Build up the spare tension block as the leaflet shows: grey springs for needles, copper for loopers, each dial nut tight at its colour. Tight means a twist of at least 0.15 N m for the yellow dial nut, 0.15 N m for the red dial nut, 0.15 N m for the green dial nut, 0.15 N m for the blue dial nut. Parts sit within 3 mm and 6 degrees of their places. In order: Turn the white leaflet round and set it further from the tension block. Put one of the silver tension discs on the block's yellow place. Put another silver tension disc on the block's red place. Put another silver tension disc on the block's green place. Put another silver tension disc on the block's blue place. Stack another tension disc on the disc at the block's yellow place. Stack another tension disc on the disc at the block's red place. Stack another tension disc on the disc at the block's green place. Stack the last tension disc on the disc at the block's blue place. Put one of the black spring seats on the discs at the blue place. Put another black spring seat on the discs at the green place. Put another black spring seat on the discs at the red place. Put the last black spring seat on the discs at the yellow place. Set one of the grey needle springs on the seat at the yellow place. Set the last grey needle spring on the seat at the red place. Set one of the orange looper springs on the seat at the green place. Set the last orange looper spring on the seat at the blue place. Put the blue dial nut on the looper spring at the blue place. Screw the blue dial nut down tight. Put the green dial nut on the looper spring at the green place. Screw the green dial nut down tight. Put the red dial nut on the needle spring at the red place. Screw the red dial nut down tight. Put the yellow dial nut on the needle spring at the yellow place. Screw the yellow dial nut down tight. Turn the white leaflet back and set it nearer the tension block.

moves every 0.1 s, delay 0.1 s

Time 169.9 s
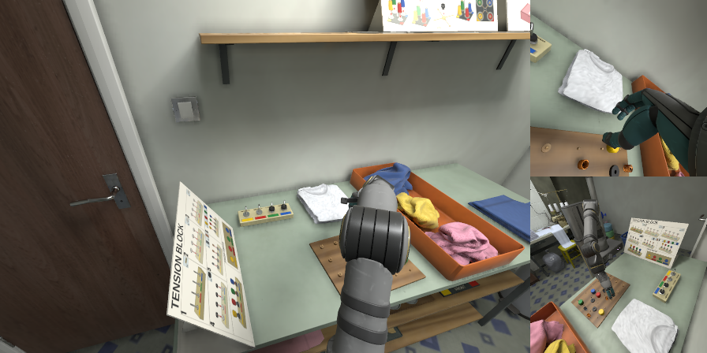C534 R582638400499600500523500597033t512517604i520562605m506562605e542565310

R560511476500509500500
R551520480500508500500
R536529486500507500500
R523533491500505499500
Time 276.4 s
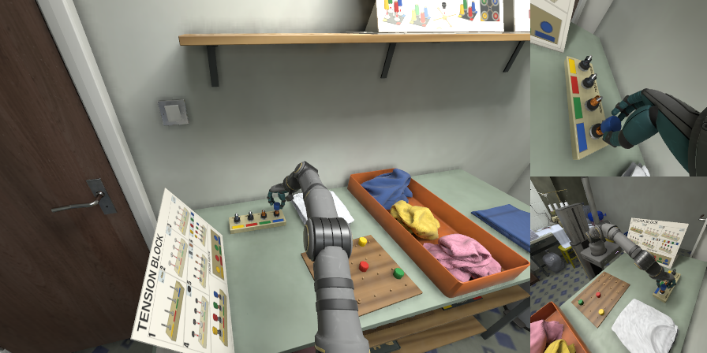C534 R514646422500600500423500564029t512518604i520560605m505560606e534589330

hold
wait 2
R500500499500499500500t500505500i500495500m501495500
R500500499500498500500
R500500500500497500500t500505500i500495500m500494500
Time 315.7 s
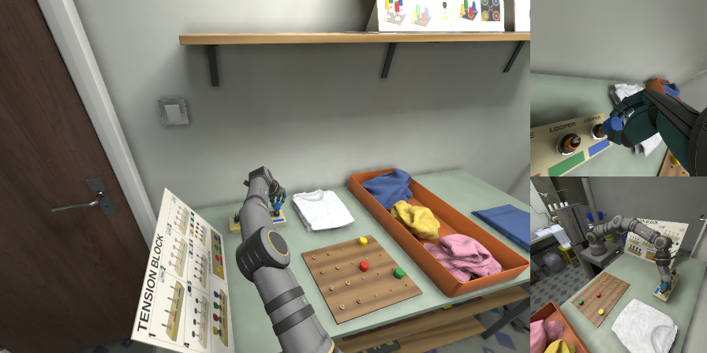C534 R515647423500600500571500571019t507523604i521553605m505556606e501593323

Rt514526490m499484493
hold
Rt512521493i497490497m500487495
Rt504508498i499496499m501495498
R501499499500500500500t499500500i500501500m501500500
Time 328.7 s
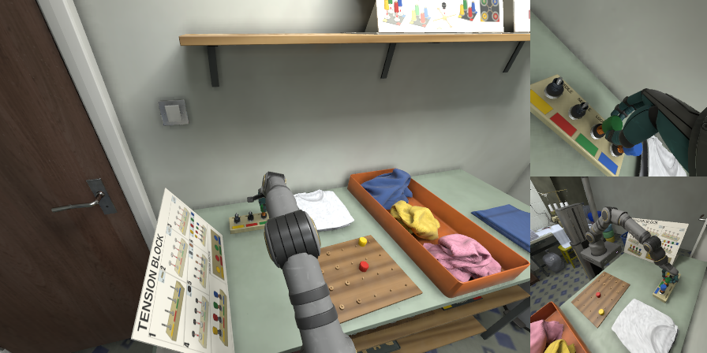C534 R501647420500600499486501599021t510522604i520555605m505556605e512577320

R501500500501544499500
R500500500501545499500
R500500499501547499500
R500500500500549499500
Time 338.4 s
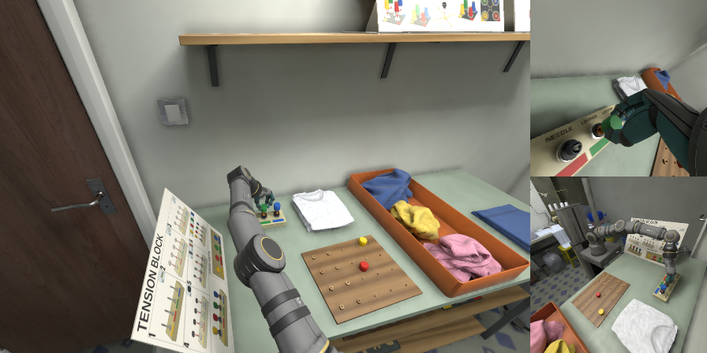C534 R501646420500600501581500558020t512523604i520556605m505556605e499600325

hold
Rt502510497i499494498m500495498
R501499500499496500500t500502500i500499500m500499500
R501499500500482500500t500499500i500501500m500501500
R501499500500467500500t500499500i500501500m500501500
R501500499500453500500t500499500i500502500m500502500e491455473
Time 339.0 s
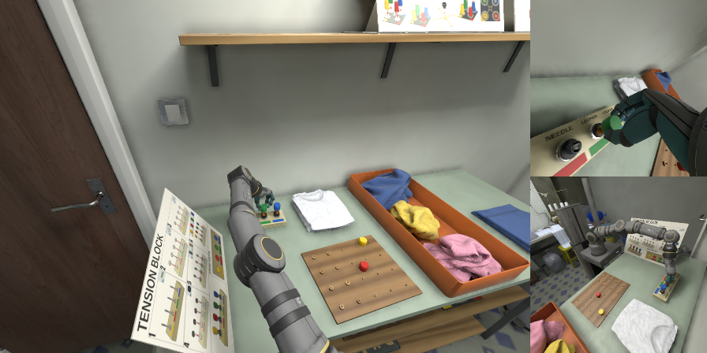C534 R501646420500600500578500562023t512521605i521557606m505557606e498599324

R501501499500443500500t500498500i500503500m500503500
R501501499500436500500t500498500i500503500m500503500
R501501499500432500500
R500499499501430500500
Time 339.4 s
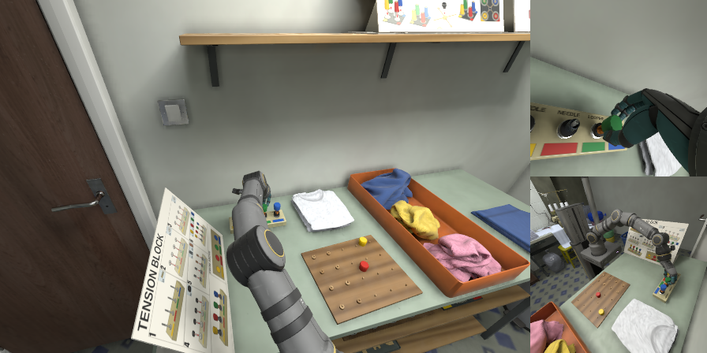C534 R501647420500600499530501595028t512519605i521559606m505560606e499584318

R500496501502430501500i499500500m501500500
R500493502502431501500
R501493503502433502500
R502495502501439502500
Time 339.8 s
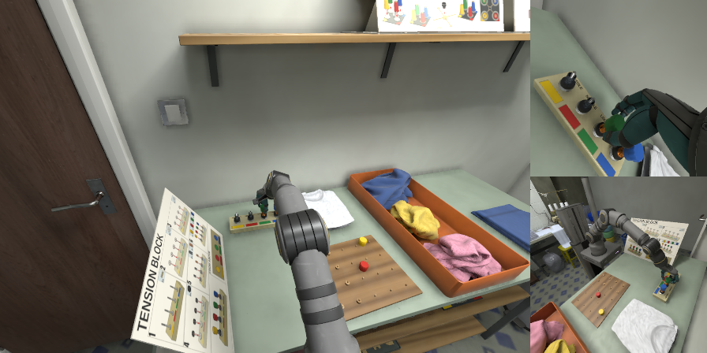C534 R501647419502600499454502589029t512518605i520560606m505561606e520578323

R504497501500457502500
R504499500500476502500
hold
R502500499
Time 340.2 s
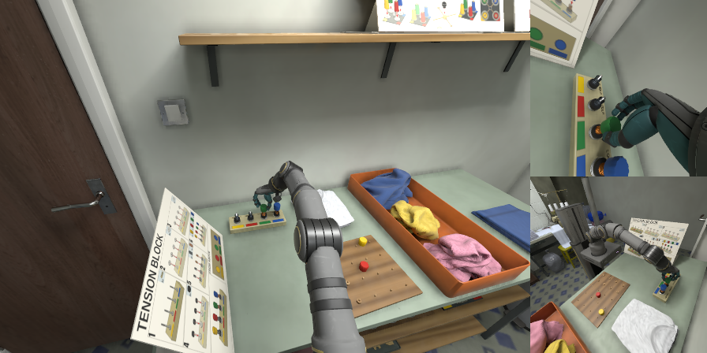C534 R501646420501600500416501554030t513518605i520560606m506561606e529591331

hold
hold
R500499500500499500500t500506500i500494500m500494500
R500499500500498500500
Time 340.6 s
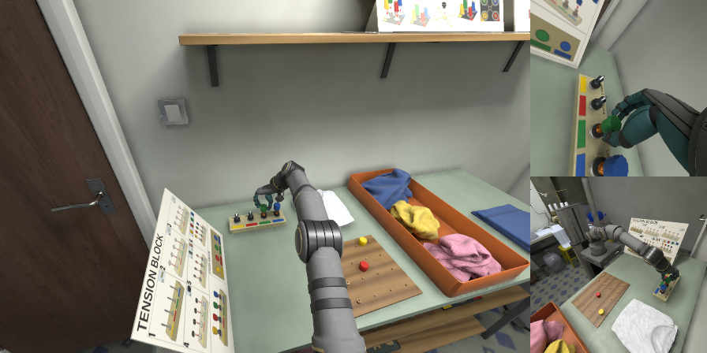C534 R501646420500600500413500550030t513518605i520560606m506561606e530592331

R500500500500497500500t500506500i500494500m500494500
R501500500500497500500t500503499i500498499m500498499
R501500500500497500500t501510497i499495498m500496497
R501500500500500500500t501516495i499493497m500493496
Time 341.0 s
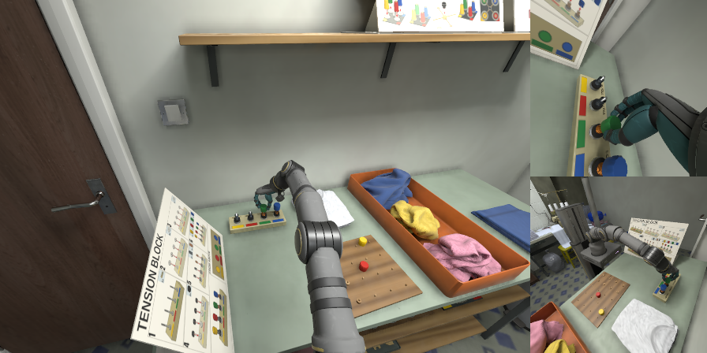C534 R501646420500600500412500547023t513521605i520556606m506556606e530594332

R500499500500514500500t501517495i499491498m499492497
R500499500500530500500
R500499500500543500500
R500500500500552500500e471458472
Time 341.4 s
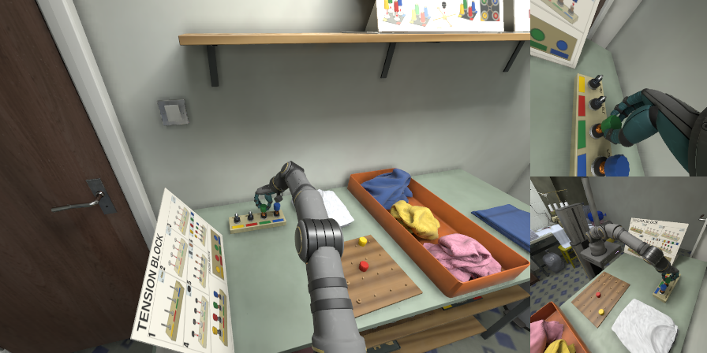C534 R501646420500600500418500557020t513522604i520555605m505555605e529589330

R501500499500556500500
R501500499500558500500
R501500500500558500500
R501500500500558500500
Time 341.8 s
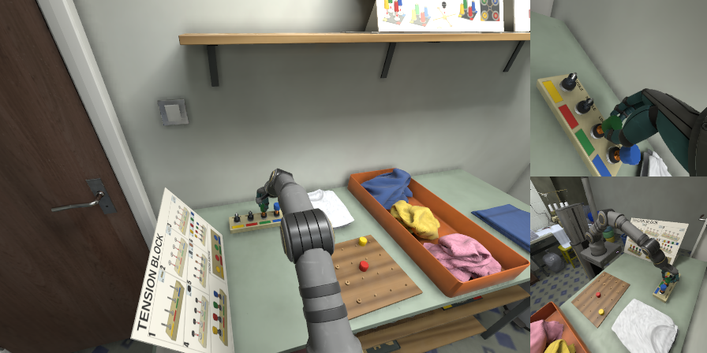C534 R501646420500600499465501594020t512523604i520555606m505556605e519577322

R501499500501558499500
R501499500501558499500
R500498500501558498500
R500498500501555498500
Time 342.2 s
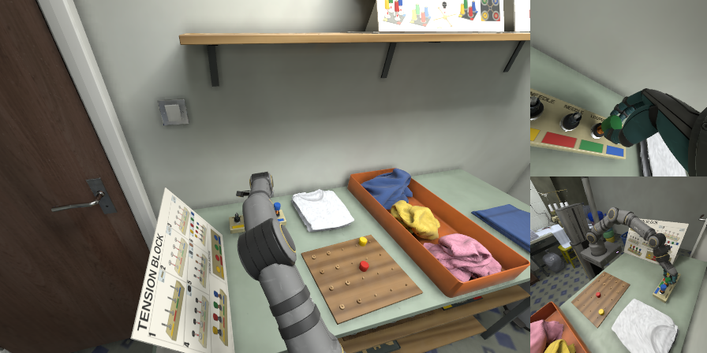C534 R501646420499600499521501598020t512523604i521555606m505556605e501582318

R500498500501551498500
R500499499501538499500
hold
R501499499500509500500
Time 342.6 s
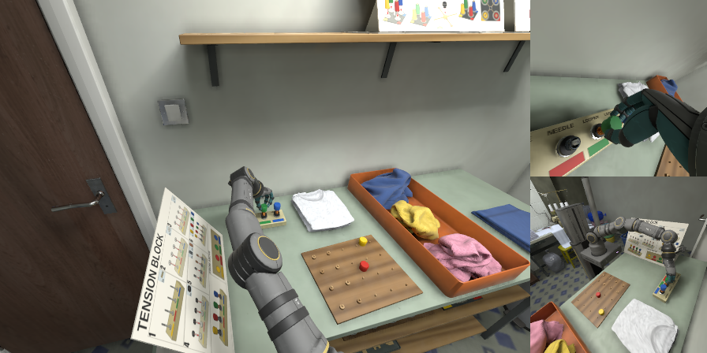C534 R501646420500600500576500565020t512523604i520555606m505556605e498598323

hold
hold
hold
hold
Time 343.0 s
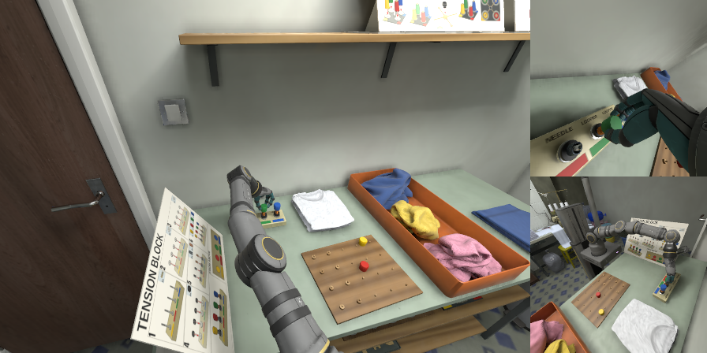C534 R501646420500600500581500558020t512523604i520555606m505556605e500601325

R501499499500499500500t502510498i499495499m500495499
R501499499500496500500t500502500i500499500m500499500
R501499500500482500500t500499500i500501500m500501500
R500499500500466500500t499499500i500501500m500502500
R500500499500451500500t499498500i500502500m500502500e493453474
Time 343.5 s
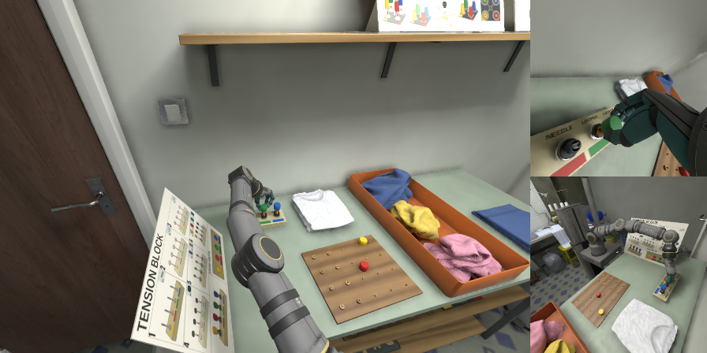C534 R501646420500600500575500566023t513521605i521556606m505557606e498599324

R501501498500441500500t499498500i500503500m500503500
R502501498500435500500t500498500i500503500
R502500499500432500500i500503500
R500498500501431500500
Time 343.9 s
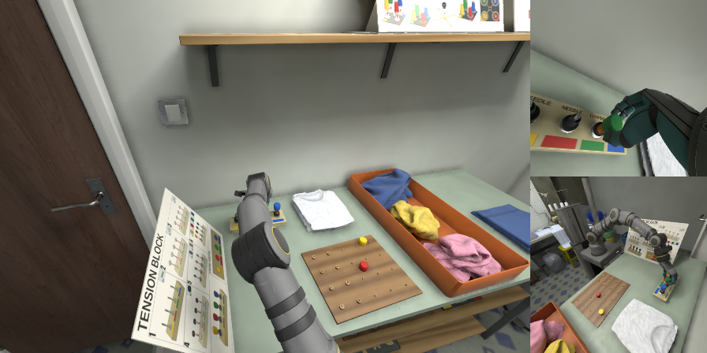C534 R502647419500600498519502598029t512519605i521559606m505560606e500583318

R499496501501430501500
R500494502502431502500m501500500
R501494503502433502500
R502495502501441503500
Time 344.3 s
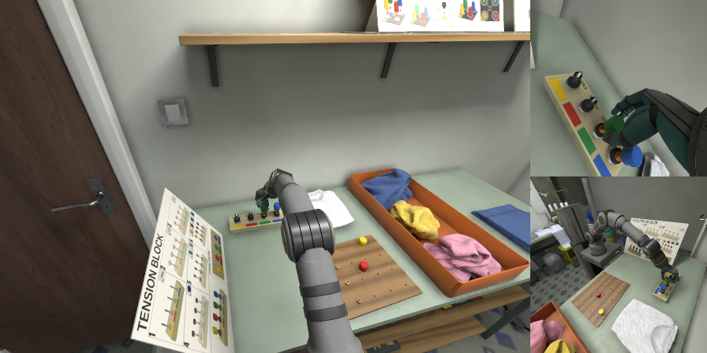C534 R501647419502600499444502583030t512518605i521561606m505561606e521579323

R503497501501459502500i499499500
R504498500500478502500t500501500
Ri500499499
hold
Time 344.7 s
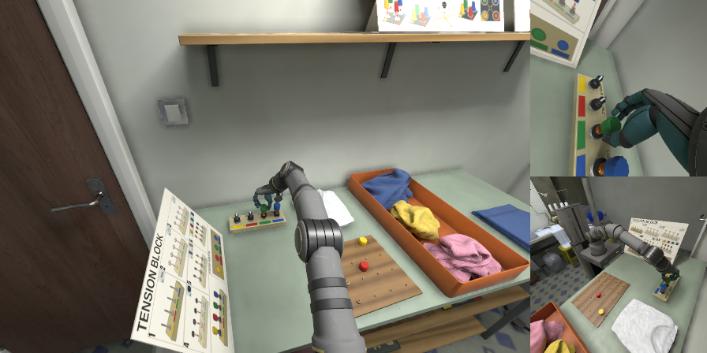C534 R501646420500600501414500551030t512518605i520560606m506560606e530591331

hold
Rt500502500m500498500
R500500500500499500500t500506499i500496500m500494499
Rt500506500
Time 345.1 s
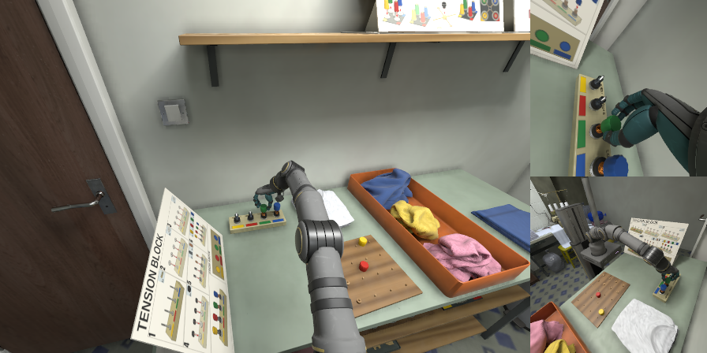C534 R501646420500600500413500550027t513519605i520560605m506559606e530592331

R500500500500498500500t500501500i500496500m500494500
R500500500500497500500i500496500m499500500
R501500500500497500500t501506499i499499500m500498499
R501500500500499500500t501513497i499497499m500496498
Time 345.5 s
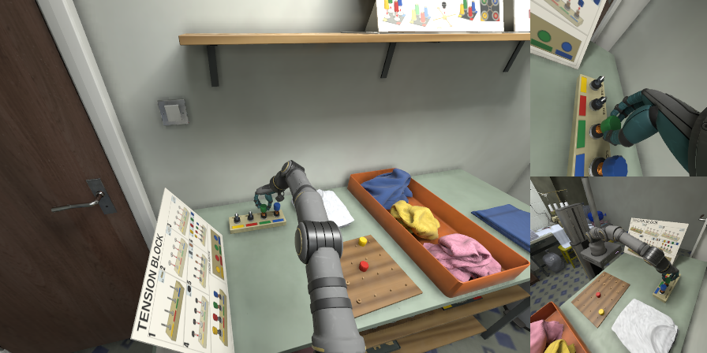C534 R501646420500600500412500548023t513520605i521556605m505556606e530594332

R500499500500514500500t501517495i499495498m500493497
R500500500500530500500t501512497i499495499m500494498
R500499499500545500500t501513497i499495499e480450473
R500500499500553500500t501515496m500494498
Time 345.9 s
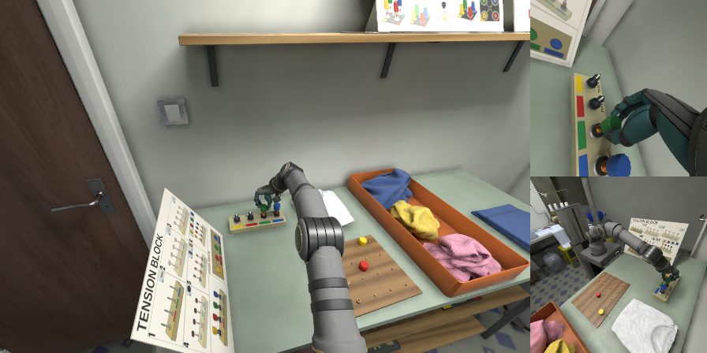C534 R501646420500600500422500562021t513522605i520556605m505556605e529589330

R500500499500557500500t502516495i499494498m500493497
R501500500500558500500t503517495
R501500500500558500500m499492497
R501499500501558500500i499493498m499491497
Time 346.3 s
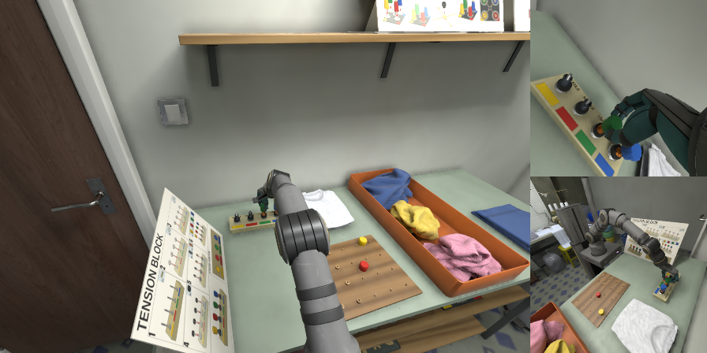C534 R501646420500600499466501594021t512523604i520556605m506557605e518577322

R501499500501558500500
R500498500501559499500
R500498500501558499500
R500498501501556498500
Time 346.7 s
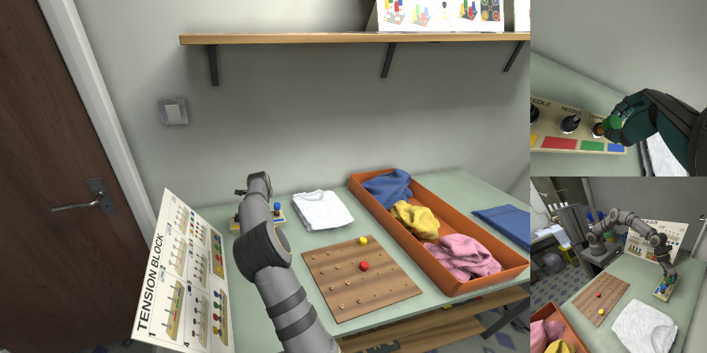C534 R502646420499600498537502593020t513523604i520556605m505556605e501583318

R500498501501551498500
R500499500501536498500
R501499499501520499500
hold
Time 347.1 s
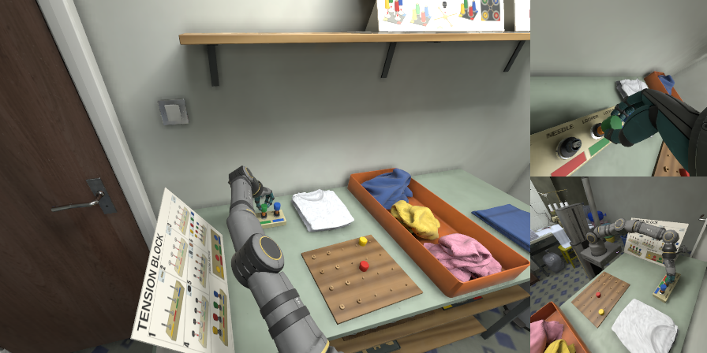C534 R501646420500600500579500562020t512523604i520556605m505556605e498598324

Rt501513497i499494499m500493498
Rt501511497i499495499m500495498
hold
hold
Rt500511497m500494498
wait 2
R501499499500499500500t500505499i499497499m500497499
R501499500500496500500t501500500i500499500m500499500
R501498500500481500500t500499500i500501500m500501500
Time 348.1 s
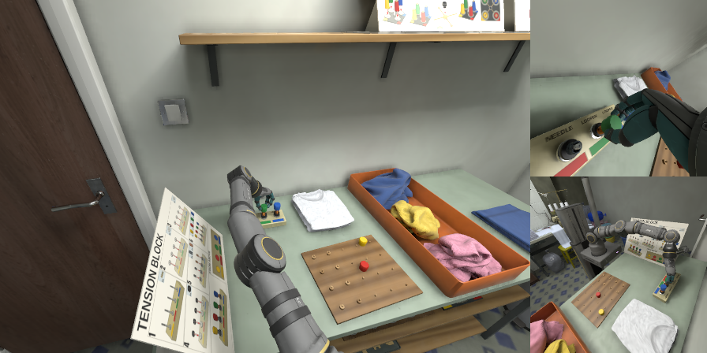C534 R501646420500600500581500559021t512522604i520556605m505557605e499600325

R501499500500465500500t500499500i500502500m500502500
R501499499500450500500t500499500i500503500m500503500
R501501498500440500500t500498500
R501502498500435500500e539452494
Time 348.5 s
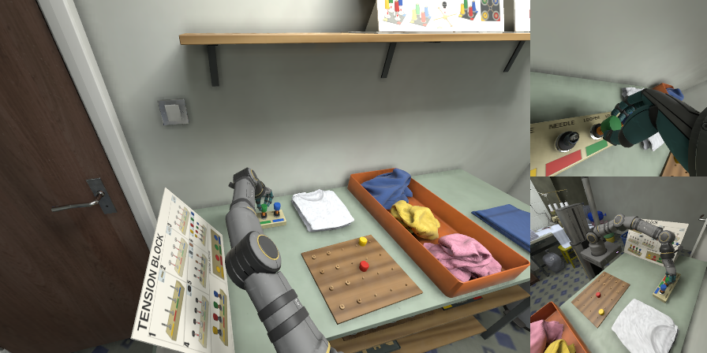C534 R502646420500600500559501581026t513520605i520558605m505559605e496591319

R501501499500432500500
R500498500501431500500
R500496501501430501500
R500494502502431502500
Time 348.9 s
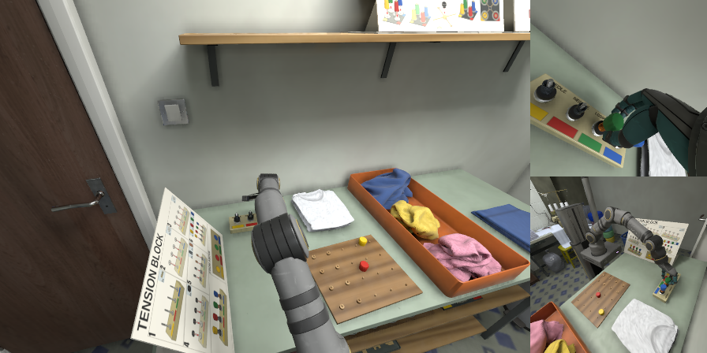C534 R502647419501600498498502600029t513518605i520560605m505560605e511578319

R501494502501433502500
R502495502501442503500
R503497501500461502500
hold
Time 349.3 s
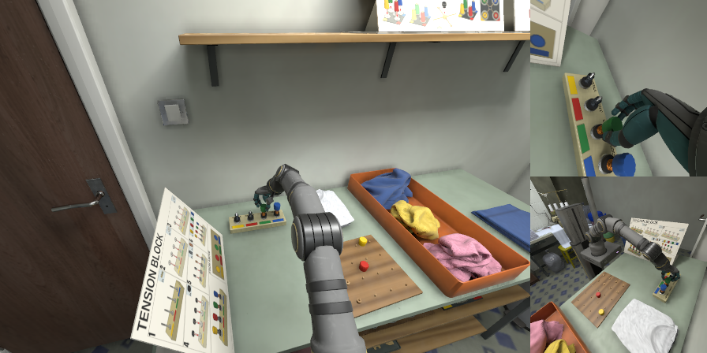C534 R501646420502600500423502564029t513518605i520560605m505560605e528586328

hold
R502500499
R501500499500500501500
hold
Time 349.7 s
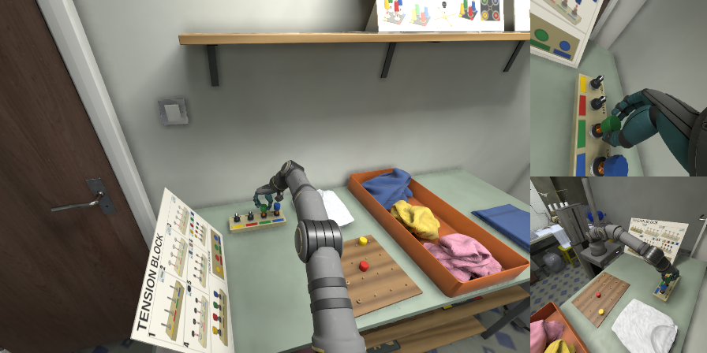C534 R501646420501600500414501550029t513518605i520560605m505560605e530592331

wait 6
R500500500
hold
hold
R500500500500499500500t500506500i500495500m500495500
R500499500500498500500t500507500
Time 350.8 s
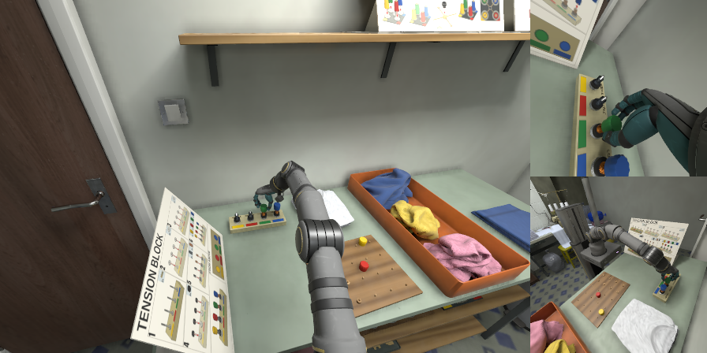C534 R501646419500600500414500550029t513518605i520560605m505560605e530592331

R500499500500497500500t500506500i500494500m500495500
R500499500500497500500t500502500i499498500m500499500
R501500500500497500500t500508498i499497499m500496498
R501500500500500500500t501514496i499494498m500494497
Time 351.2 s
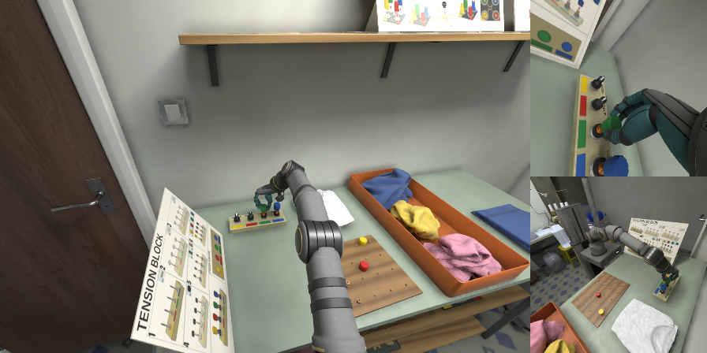C534 R501646419500600500413500549023t513521605i521556606m505557606e530593332

R500500501500514500500t501518494i499492497m500492496
R500499501500532500500m500492497
R500499500500546500500t501518495i498492498m500491498e479450473
R500499500500554500500m500492498
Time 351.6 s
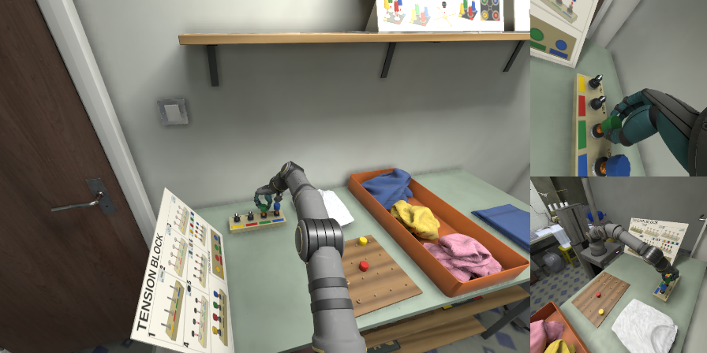C534 R501646420500600500419500558021t513522605i520555605m505556605e529589330

R501500499500557500500
R501500500500558500500
R501500500501558500500
R501500500501558500500
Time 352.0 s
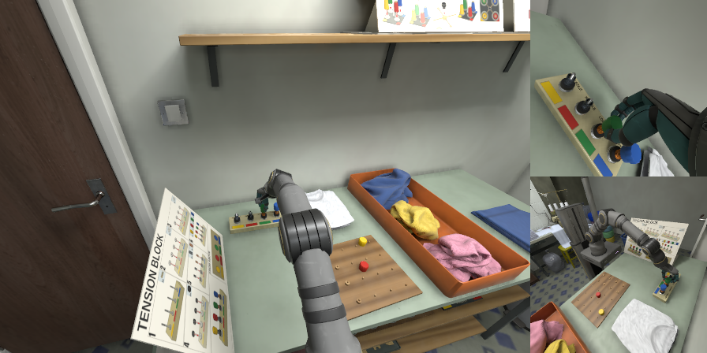C534 R501647420500600499467501594020t512523605i520555605m506556606e518577321

R501499500501558499500
R501499500501559499500
R501499500501558499500
R500498500501556499500
